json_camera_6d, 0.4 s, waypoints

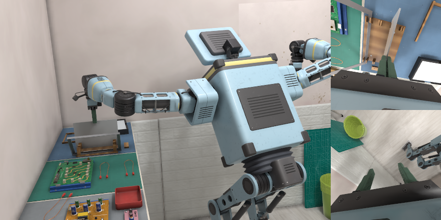R 761 -158 2052, 6 97 24, -33 24 -91, 67. L -369 56 1850, 6 97 24, -14 -23 96, 2. Base. Camera 1411, -6 -97 -24
{"right": {"position": [0.761, -0.158, 2.052], "rotation": [0.941, 0.023, -0.337, -0.332, 0.243, -0.911], "gripper": 0.067}, "left": {"position": [-0.369, 0.056, 1.850], "rotation": [-0.988, 0.091, -0.126, -0.144, -0.228, 0.963], "gripper": 0.002}, "base": [0.000, 0.000, 0.000]}

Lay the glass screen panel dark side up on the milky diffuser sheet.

{"right": {"position": [0.761, -0.158, 2.051], "rotation": [0.941, 0.023, -0.337, -0.332, 0.243, -0.911], "gripper": 0.067}, "left": {"position": [-0.374, 0.008, 1.858], "rotation": [-0.974, 0.085, -0.210, -0.226, -0.269, 0.936], "gripper": 0.000}, "base": [0.000, 0.000, 0.000]}
